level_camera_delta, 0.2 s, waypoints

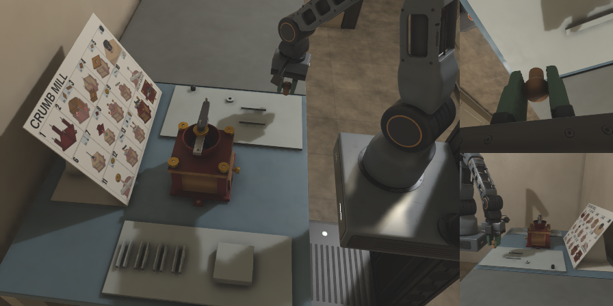R 173 686 826, 0 100 0, -96 0 29, 26. Base. Camera 782, 1 77 64, 100 -2 0

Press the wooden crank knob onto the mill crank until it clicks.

R461472472499517500474 B500500500
